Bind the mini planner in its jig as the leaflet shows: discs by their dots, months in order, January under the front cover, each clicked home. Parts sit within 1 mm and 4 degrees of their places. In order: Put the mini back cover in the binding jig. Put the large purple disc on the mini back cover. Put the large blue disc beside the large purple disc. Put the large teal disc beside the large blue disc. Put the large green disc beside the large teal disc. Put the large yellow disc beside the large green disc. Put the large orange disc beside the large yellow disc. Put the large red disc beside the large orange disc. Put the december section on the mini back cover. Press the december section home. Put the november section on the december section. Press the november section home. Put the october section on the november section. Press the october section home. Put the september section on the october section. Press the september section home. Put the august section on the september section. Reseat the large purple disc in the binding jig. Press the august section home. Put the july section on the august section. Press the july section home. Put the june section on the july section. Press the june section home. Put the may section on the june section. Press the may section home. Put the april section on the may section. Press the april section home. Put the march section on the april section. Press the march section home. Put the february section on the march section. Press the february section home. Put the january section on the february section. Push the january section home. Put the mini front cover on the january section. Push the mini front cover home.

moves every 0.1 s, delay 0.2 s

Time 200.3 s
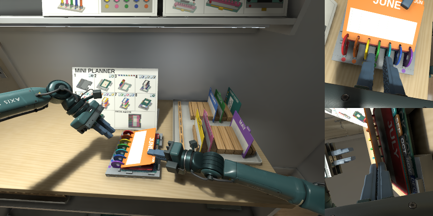C535 R487603332411524539526597498001e605585279 L454592343559580497494501400015e384536279 E494535

hold
hold
R500500500500500499500
R500500500500500495500
R499501500499500490500
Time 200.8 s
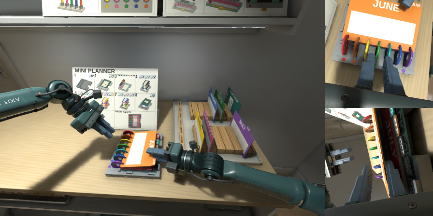C535 R487603332411525539526596498023e605585280 L454592343559580497494501400015e384536279 E494535

R498503500499500481500e493490519
R499504500499500474500
R502503500499500476500
R505503500498500482500
R509502499499500490500
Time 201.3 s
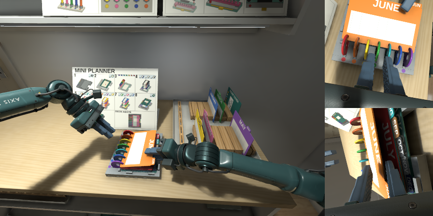C535 R487604332425554538557582497023e600580289 L454592343559580497494501400015e384536279 E494535

R511500499
R511499500
R509497500
R505490500499499499500
R500483502498498497500e499485512
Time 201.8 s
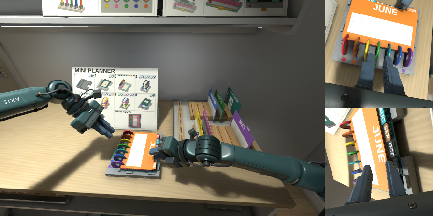C535 R492604331430561538564577496023e602577289 L454591343559580497494501400015e384536279 E494535

R496487508494496492500
R494495514489493486500
R492499518486490481500
R492500518484489478477
R494499515486490481500
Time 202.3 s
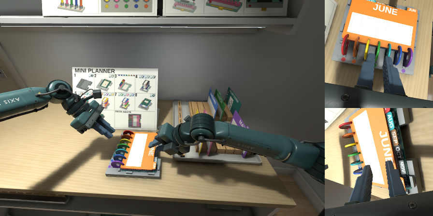C535 R490599337441578521578562493023e594566302 L454591343559580497494501400015e384536279 E494535

R496499510490493486500
R498499505495497493500
R499499501498499498500
R500500500
hold
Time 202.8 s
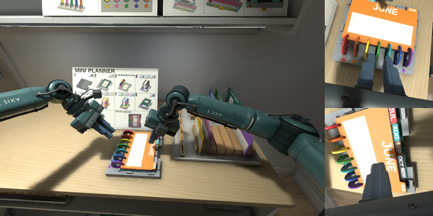C535 R488599341458591501590542494000e580560311 L454591343559580497494501400015e384536279 E494535

hold
hold
R494503500
R485505501
R472509502
R464512502
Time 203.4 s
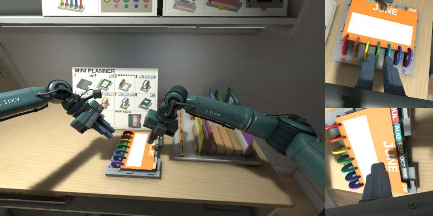C535 R485600342457591501590543494000e577560312 L454591343559580497494501400015e384536279 E494535

R467516502501500500500
R476518501
R487518501
R494516500
R497515500
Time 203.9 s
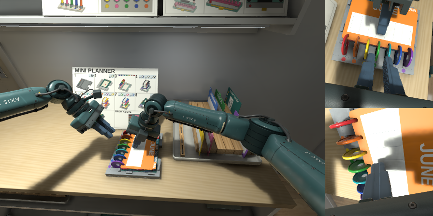C535 R470608342458591502590542495000e563563313 L454591343559580497494501400015e384536279 E494535

R497518500
hold
hold
R498513500
R499507500
R499493500
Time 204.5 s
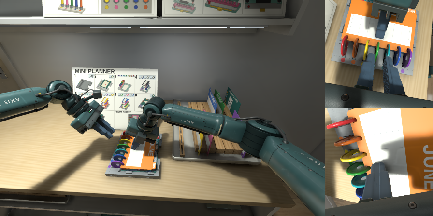C535 R470609343457590502590543495000e563564314 L453591343559580497494501400015e384536280 E494535

R502478500500500500524
R509468501501500499500
R520469501502501498500
R535476502503501496500
R547480502503501494500
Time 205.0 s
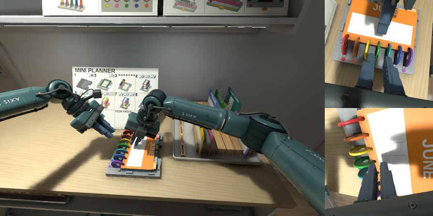C535 R473599343459591503591541495016e567558315 L454591343559580497494501400015e384536279 E494535

R555481502504501493500
R558480502505501493500
R560479502505501493500
R561479503505501493500
R560481503504501492500
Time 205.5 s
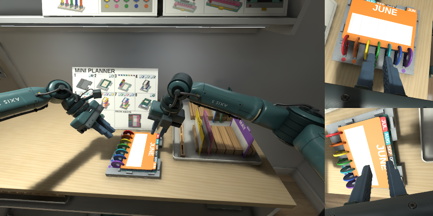C535 R500588344469594511595531496024e588551310 L454591343559580497494501400015e384536279 E494535

R561483502504501492500
R561487503505501492500
R563492503505501492500
R563496502505501492500
R563498503505501493500
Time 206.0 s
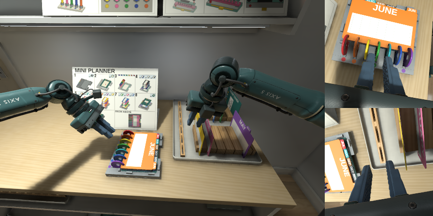C535 R534579345483596521598518496024e609545297 L454591343559580497494501400015e384536279 E494535

R563498503505502493500
R562498503505502492500
R556499502504501493500
R548499502503501494500
R533499501503501496500
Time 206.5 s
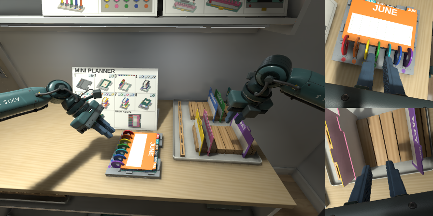C535 R571578347498595532600504495024e624542278 L454591343559580497494501400015e384536279 E494535

R518499501502500497500
R507500501
hold
hold
hold
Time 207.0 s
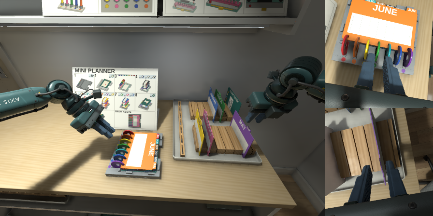C535 R581577348502594534600500494024e627542273 L454591343559580497494501400015e384536279 E494535

R500507500
R500514500
R501519500500501501500
R500521501e501499498
R500521500e501501497
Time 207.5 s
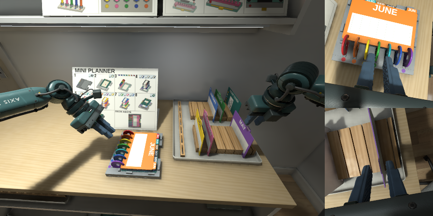C535 R581582348502594534600500494024e627543272 L454591343559580497494501400015e384536279 E494535

R500519500e500503499
R500514500
R500507500
hold
hold
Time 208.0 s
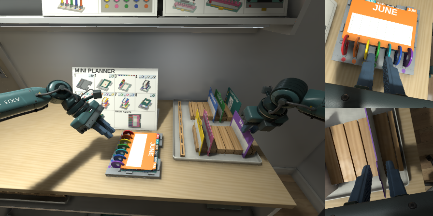C535 R581591348502594534600501493024e627543271 L454592343559580497494501400015e384536279 E494535

R500500500500500500476
hold
hold
hold
hold
hold
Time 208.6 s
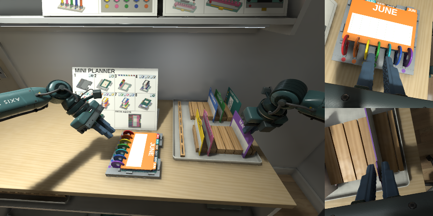C535 R581591348502594534600501493002e627543271 L454592343559580497494501400015e384536279 E494535

hold
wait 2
R499490500
R499479500
R494468500
R488461499500500501500
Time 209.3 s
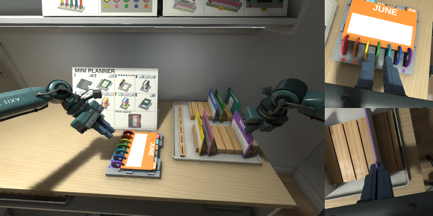C535 R581588348502594534600500493001e627543271 L454592343559580497494501400015e384536279 E494535

R476457498500500503500
R468456496500500504500
R461456495500500505500
R457459495501500506500e483488526
R453472494501500511500e485489521
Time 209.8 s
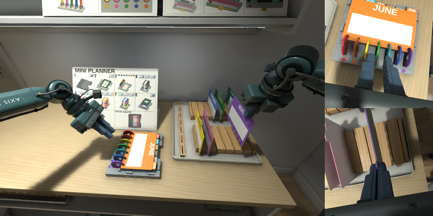C535 R569566346498594534600504494001e622539281 L454592343559580497494501400015e384536279 E494535

R451487493501500516500
R451506492501500520500
R451519491501500523500
R451525491501500524500
R451527491502500524500
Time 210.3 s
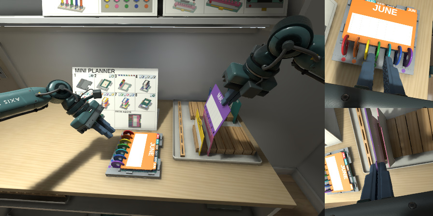C535 R543559342473589536595531494001e618540287 L454592343559580497494501400015e384536279 E494535

R450528491502500525500
R450529491502500525500
R450529491502499525500
R449529490502499525500
R450530490502500525500e485537502
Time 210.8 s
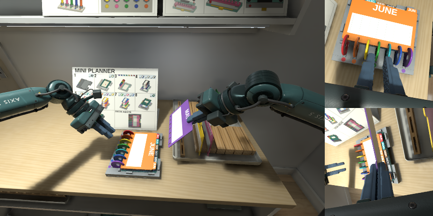C535 R516573337437568538572570495001e617553286 L454592343559580497494501400015e384536279 E494535

R452531490502500524500
R460530491502499522500
R471529492501500519500
R483522494501500513500
R493514496501500507500
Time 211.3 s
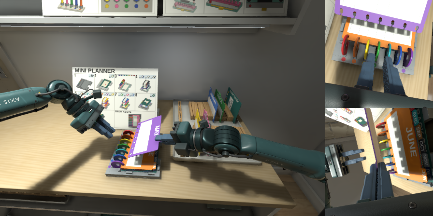C535 R492589333414534538535593497001e608577284 L454592343559580497494501400015e384536279 E494535

R498506498501500503500
hold
hold
R501503501500500500500
R501505501
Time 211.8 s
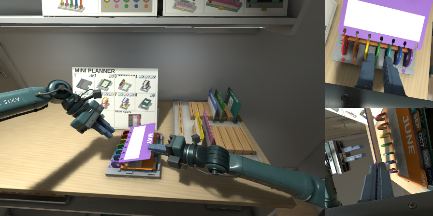C535 R489594331411525539526597498001e607582281 L454591343559580497494501400015e384536279 E494535

R501506500
R500507500
R500510500
R500513500
R500513500
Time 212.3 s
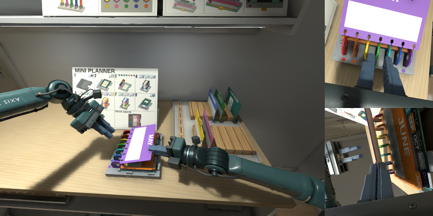C535 R489597331411524539526597498001e606582280 L454591343559580497494501400015e384536279 E494535

R500510500
R500506500
R500501500500500500522
hold
R500500500
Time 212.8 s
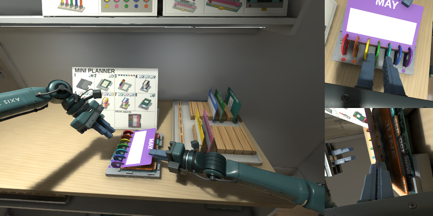C535 R489602332411524539526597498001e606584279 L454591343559580497494501400015e384536279 E494535

hold
hold
hold
R500500500500500499500
R500501500500500494500e499496506
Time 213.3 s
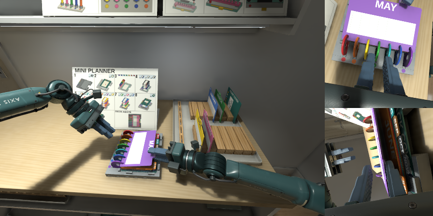C535 R489602331411525539526597498023e606584279 L454591343559580497494501400015e384536279 E494535

R499502500499500487500
R499504500499500479500
R500505500499500474500e487485527
R503504500499500477500e488485524
R506502500499500485500
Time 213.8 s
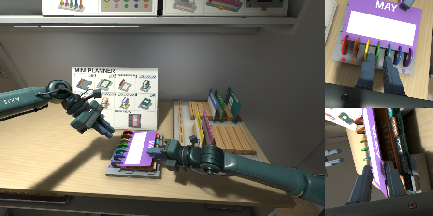C535 R488604331422549538552585497023e603579287 L454591343559580497494501400015e384536279 E494535

R510502499499500493500
R512501499
R513500500
R511499500500500500500
R507492500
